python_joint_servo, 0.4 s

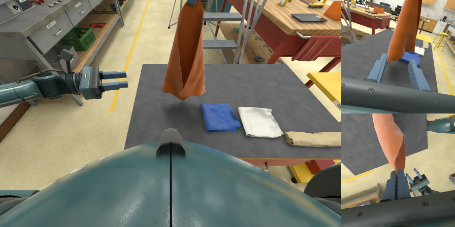R joints 134 13 -122 60 -28 91 134, 500 -52 1213, -10 28 -95, -99 8 13, 2. L joints 82 73 -103 110 5 35 -112, 449 162 1012, 29 -95 -12, -96 -29 0, 42. Torso joints 380. Base. Head 0 54. Camera 102 0 1298, 58 0 -81, 0 -100 0
right.servo_j([2.338, 0.218, -2.130, 1.040, -0.481, 1.597, 2.347])
right.gripper.move(0.002)
left.servo_j([1.433, 1.282, -1.798, 1.925, 0.080, 0.617, -1.960])
left.gripper.move(0.042)
torso.move(0.380)
base.move(0.000, 0.000, 0.000)
head.move(0.001, 0.950)

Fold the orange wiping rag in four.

right.servo_j([2.327, 0.189, -2.152, 0.982, -0.502, 1.577, 2.387])
right.gripper.move(0.000)
left.servo_j([1.361, 1.275, -1.695, 2.164, 0.238, 0.175, -2.081])
left.gripper.move(0.039)
